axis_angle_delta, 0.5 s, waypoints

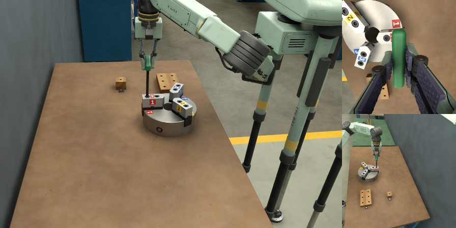R 631 -3 1067, 0 0 -100, 100 -8 0, 17. Base. Camera 745 1013 1544, -16 -82 -55, -99 16 5

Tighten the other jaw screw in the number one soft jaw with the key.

position: 0.0 0.0 -0.5; rotation: 0.02 0.00 -1.00 12.1; gripper: 0.0
base: 0.0 0.0 0.0
